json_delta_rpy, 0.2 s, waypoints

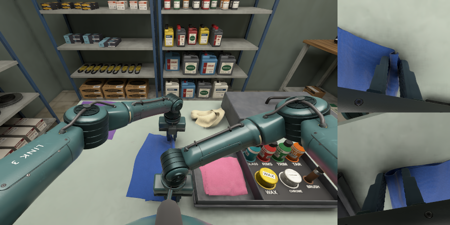R 303 -12 17, 0 1 -100, 0 100 1, 26. L 559 -13 16, 2 1 -100, -1 -100 -1, 18. Base. Head 0 40. Camera 114 0 547, 77 0 -64, 0 -100 0

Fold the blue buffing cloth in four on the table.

{"right": {"position": {"x": 0.1, "y": 0.1, "z": 0.1}}, "left": {"position": {"x": -0.2, "y": 0.1, "z": -0.1}, "grip": 0.24}, "head": {"pan": 0.0, "tilt": 0.1}}
